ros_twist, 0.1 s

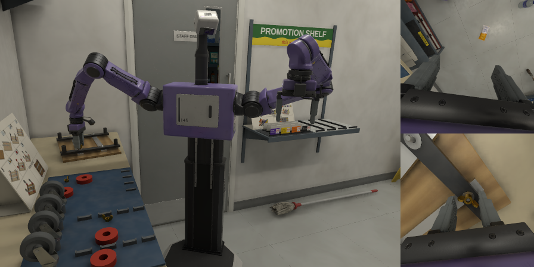R 92 -659 67, 0 0 -100, 98 22 0, 41. L 437 392 357, 0 0 -100, 0 100 0, 94. Base. Camera 1355 276 550, -94 -20 -27, -21 98 2

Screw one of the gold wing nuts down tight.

right_twist: {linear: {x: -0.010, y: -0.107, z: -0.010}, angular: {x: 0.00, y: 0.00, z: 0.00}}
right_gripper: {position: 0.041}
left_twist: {linear: {x: 0.000, y: 0.000, z: 0.000}, angular: {x: 0.00, y: 0.00, z: 0.00}}
left_gripper: {position: 0.094}
cmd_vel: {linear: {x: 0.000, y: 0.000}, angular: {z: 0.00}}
